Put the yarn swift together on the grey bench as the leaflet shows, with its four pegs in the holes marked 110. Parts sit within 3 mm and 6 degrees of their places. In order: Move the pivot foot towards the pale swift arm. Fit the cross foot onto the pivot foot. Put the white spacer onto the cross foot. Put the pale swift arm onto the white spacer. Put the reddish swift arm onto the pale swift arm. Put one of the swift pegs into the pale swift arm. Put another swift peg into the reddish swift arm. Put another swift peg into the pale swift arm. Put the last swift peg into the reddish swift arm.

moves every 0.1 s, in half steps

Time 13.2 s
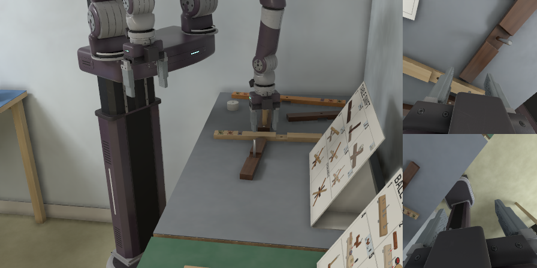C524 R461604547500600500424500435094e441489581 L549666620500600499402500481062e549539617

L569494594502450499500
L574498590502450499500
L578500584501450498500
L581504581501450498500
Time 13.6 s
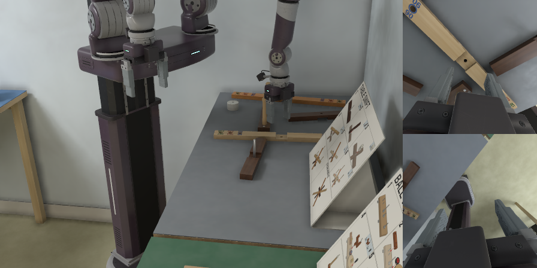C524 R461604547500600500424500435094e441489581 L565666638500600499415500448062e562538637

L583506580502450499500
L584506576502452501500
L585506574500452500500
Re501500498 L585506574501450498500e517522571
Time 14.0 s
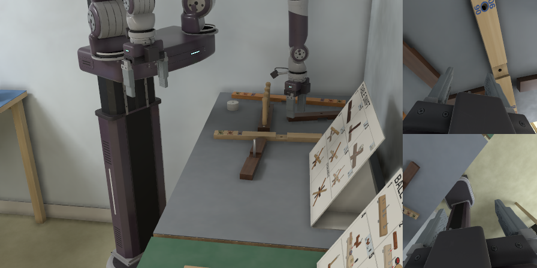C524 R461604547500600500424500435094e441489581 L583668653499600499438499422062e569541654

L586508576501450498500
L588506577501450498500
L589506575501450498500
L589508573502450499500
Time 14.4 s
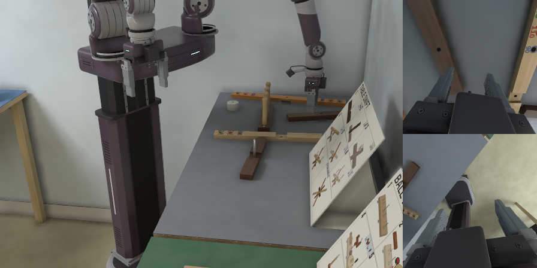C524 R461604548500600500424500435094e441489581 L601670668500600499469499405062e572547667

L588510573502452499500
L588512573501452498500
L576514561501458498500
L557516547501468498500
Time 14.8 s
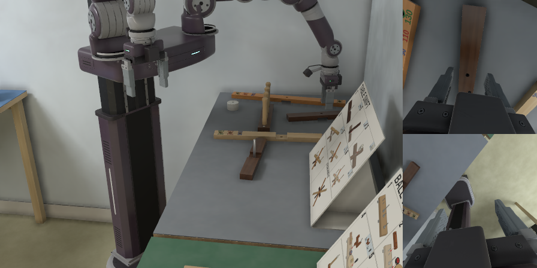C524 R461604548500600500424500435094e441489581 L618673682499600500500500400062e574559676

L534514528501480498500
L513506512
hold
hold
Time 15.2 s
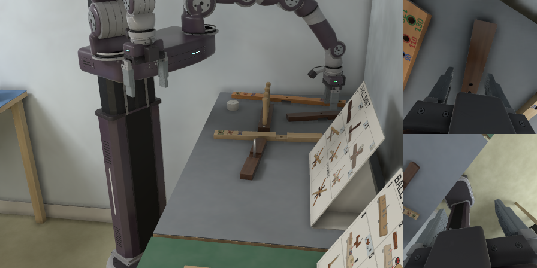C524 R461604548500600500424500435094e441489581 L621675684500600500506500400062e575565678

L498498501
hold
hold
L496498499
hold
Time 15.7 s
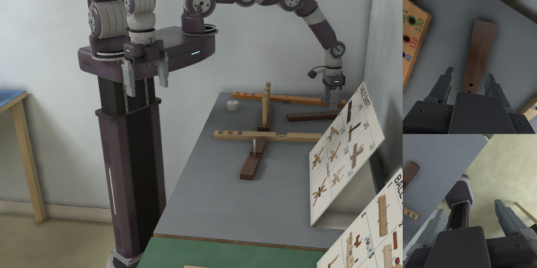C524 R461604548500600500424500435094e441489581 L621675685500600500506500400062e575565678

hold
hold
L500508492
L500520485
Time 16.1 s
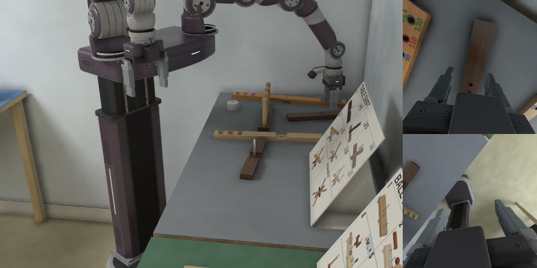C524 R461604548500600500424500435094e441489581 L621676684500600500506500400062e575566677

L500528485
L500530492
L499530498
L498526499
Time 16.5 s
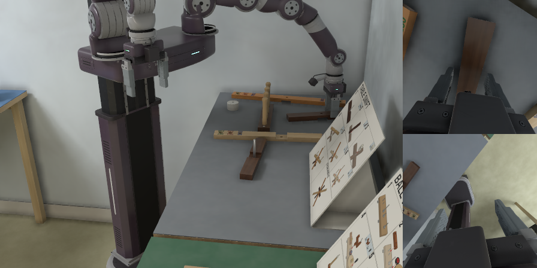C524 R461604548500600500424500435094e441489581 L621683682500600500506500400062e574574676

L498514499
hold
hold
hold
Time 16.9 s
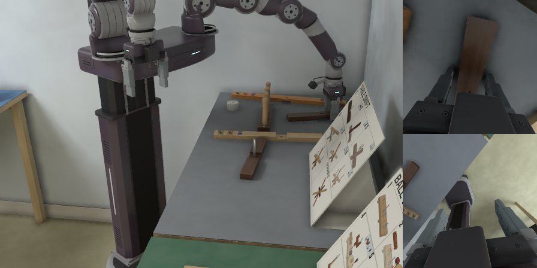C524 R461604548500600500424500435094e441489581 L621685682500600500506500400062e574576676

hold
hold
hold
L498496499
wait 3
L498496499500500500460
L498498499500500500460
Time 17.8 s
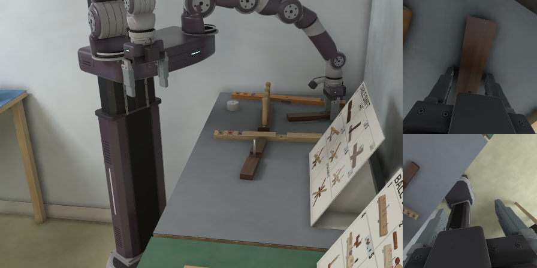C524 R461604548500600500424500435094e441489581 L622685682500600500506500400054e574576676

L498498501501500498460
L496498501501500498490
L498490499500500500490
L498478499500500500490
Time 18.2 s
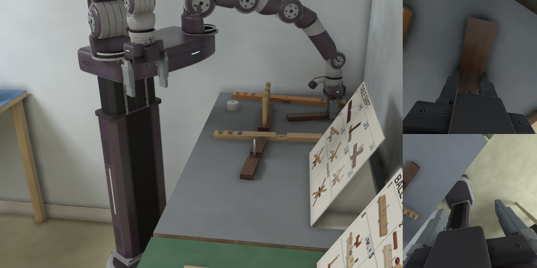C524 R461604548500600500424500435094e441489581 L621684682500600500506500400040e574575676

L490464485
L472454461
L455452431
L440460404
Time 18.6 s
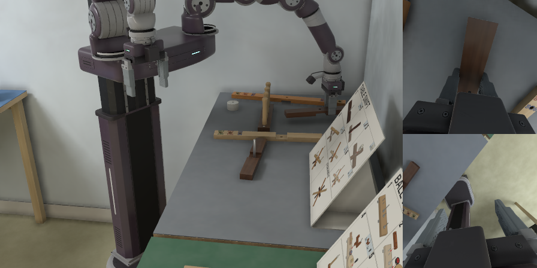C524 R461604548500600500424500435094e441489581 L618677676501600500507500400040e575562671

L427468390
L419472390499502502500
L414474394499504502500
L411476398497508503500
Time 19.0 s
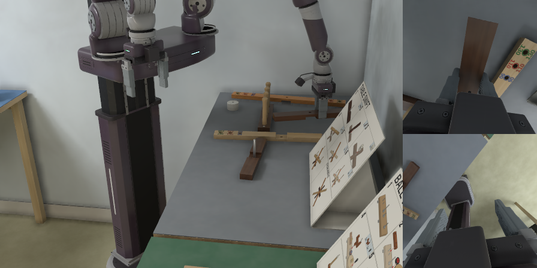C524 R461604547500600500424500435094e441489581 L604671654502600501506501400040e572549655

L405476402497512503500
L401478408499514502500
L396478412499516502500
L395478416499516502500
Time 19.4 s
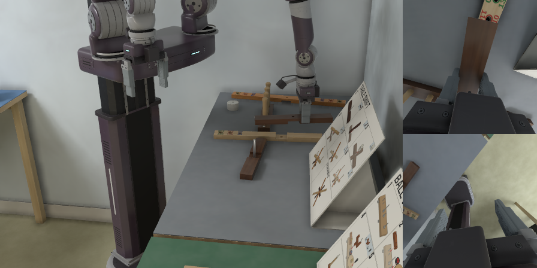C524 R461604548500600500424500435094e441489581 L582666632501600500496500400040e564541639

L392480419499518502500
L391482421499520502500
L391482423499522502500
L392482426499522502500
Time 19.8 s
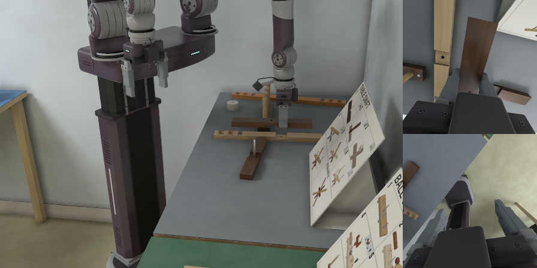C524 R461604547500600500424500435094e441489581 L561662615501600500483500402040e551535623

L402488435499518502500
L421498450499514502500
L449504469500510500500
L477508485
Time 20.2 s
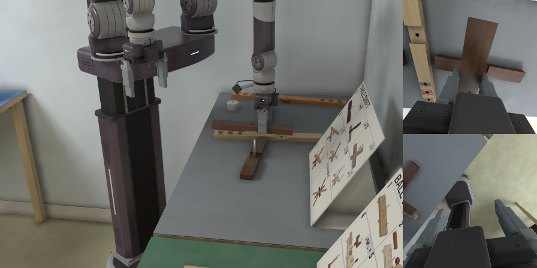C524 R461604547500600500424500435094e441489581 L545661604501600500472500404040e539534613

L494506498
hold
L499498502
hold
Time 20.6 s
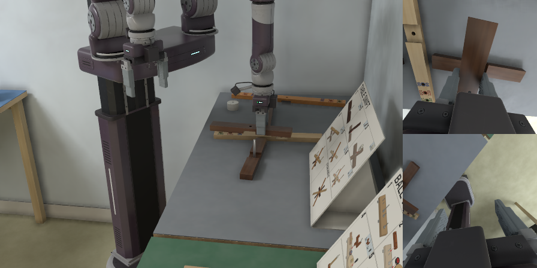C524 R461604547500600500424500435094e441489581 L545662604500600500472500404040e539535612

hold
L502500486
L506504471502500501500
L509506461
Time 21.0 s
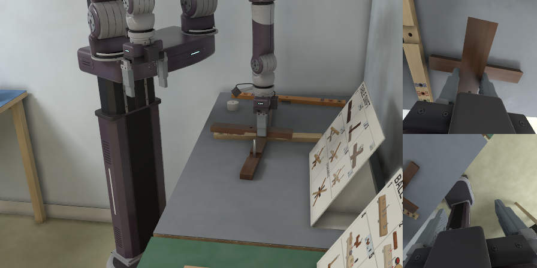C524 R461604547500600500424500435094e441489581 L545663601500600500472500404040e538536611

L508508463
L508508473498500499500
L504510487
L502510494
